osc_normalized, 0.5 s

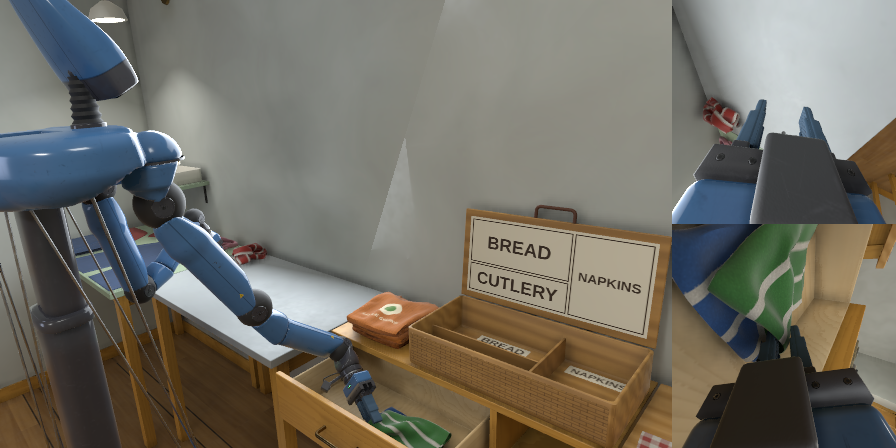R 438 -506 685, -26 -79 -55, 0 -57 82, 20. L 508 357 931, 39 15 -91, -92 3 -39, 49. Base. Camera -356 -1269 1547, 66 71 -27, 72 -69 -7

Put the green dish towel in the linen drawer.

[0.000, 0.026, -0.035, 0.000, 0.000, 0.000, 0.94, 0.000, 0.000, 0.000, 0.000, 0.000, 0.000, -0.04, 0.000, 0.000, 0.000]
